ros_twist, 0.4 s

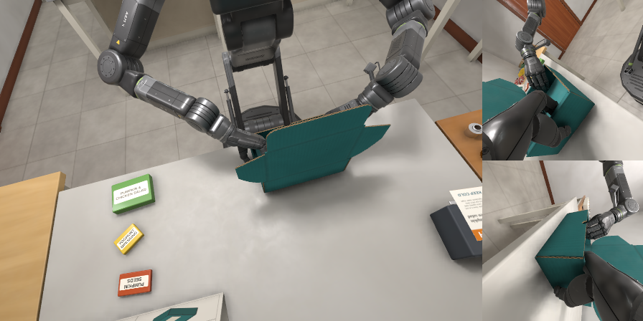R 474 -109 825, 63 6 -77, -6 100 3, 7, tips 16 36 124, 21 57 124, 4 58 124, -13 58 122, -27 60 109. L 446 119 843, 24 -9 -97, 16 99 -5, 5, tips 15 -35 124, 19 -57 125, 4 -54 125, -13 -52 122, -27 -52 109. Base. Camera 797 -138 1467, -49 -2 -87, 18 98 -12

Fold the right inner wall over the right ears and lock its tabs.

right_twist: {linear: {x: 0.004, y: 0.000, z: 0.075}, angular: {x: -0.01, y: -0.01, z: 0.01}}
right_gripper: {position: 0.015}
right_thumb: {thumb_x: 0.000, thumb_y: -0.020, thumb_z: 0.001}
right_index: {index_x: 0.000, index_y: 0.014, index_z: 0.001}
right_middle: {middle_x: 0.000, middle_y: 0.016, middle_z: 0.000}
right_ring: {ring_x: 0.000, ring_y: 0.018, ring_z: 0.000}
right_little: {little_x: 0.000, little_y: 0.015, little_z: 0.000}
left_twist: {linear: {x: 0.001, y: 0.002, z: 0.054}, angular: {x: 0.00, y: 0.00, z: 0.00}}
left_gripper: {position: 0.012}
left_thumb: {thumb_x: -0.001, thumb_y: 0.023, thumb_z: 0.004}
left_index: {index_x: -0.003, index_y: -0.019, index_z: 0.002}
left_middle: {middle_x: -0.001, middle_y: -0.021, middle_z: 0.003}
left_ring: {ring_x: 0.000, ring_y: -0.016, ring_z: 0.000}
left_little: {little_x: 0.000, little_y: -0.015, little_z: 0.000}
cmd_vel: {linear: {x: 0.000, y: 0.000}, angular: {z: 0.000}}
